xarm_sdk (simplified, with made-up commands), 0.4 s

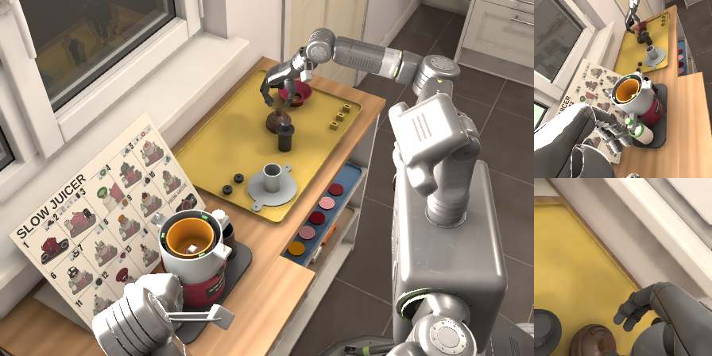R 387 -589 899, 0 0 -100, 100 -9 0, 31, tips 15 24 124, 24 70 126, 6 70 125, -10 40 66, -21 39 60. L 460 259 1154, 0 0 -100, -20 98 0, 32, tips 15 -23 124, 24 -70 125, 6 -70 125, -10 -40 66, -22 -39 59. Base. Camera 261 667 1957, 8 -67 -74, -99 -13 0
right.set_servo_cartesian([387.4, -589.3, 898.8, 179.9, 0.1, 84.9])
right.set_gripper_position(273)
right.move_thumb(15.1, 23.9, 124.1)
right.move_index(24.0, 69.9, 125.8)
right.move_middle(6.2, 69.7, 125.2)
right.move_ring(-9.7, 40.4, 65.8)
right.move_little(-21.3, 38.9, 59.8)
left.set_servo_cartesian([459.9, 259.4, 1154.2, -179.8, -0.1, -168.7])
left.set_gripper_position(280)
left.move_thumb(15.0, -23.4, 124.1)
left.move_index(23.9, -69.9, 125.2)
left.move_middle(6.4, -70.0, 124.9)
left.move_ring(-10.0, -40.2, 66.0)
left.move_little(-21.7, -39.4, 59.5)
base.move(0.0, 0.0, 0.0)

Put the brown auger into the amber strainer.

right.set_servo_cartesian([387.0, -589.1, 867.0, 180.0, 0.0, 84.4])
right.set_gripper_position(277)
right.move_thumb(14.6, 23.5, 124.2)
right.move_index(24.0, 70.1, 125.8)
right.move_middle(6.2, 69.9, 125.3)
right.move_ring(-10.6, 40.0, 65.8)
right.move_little(-21.0, 38.9, 59.9)
left.set_servo_cartesian([459.9, 259.3, 1154.0, -179.7, -0.2, -168.7])
left.set_gripper_position(284)
left.move_thumb(14.8, -23.5, 124.1)
left.move_ring(-10.1, -40.2, 66.2)
left.move_little(-21.0, -39.4, 58.8)
base.move(0.1, 0.0, 0.0)
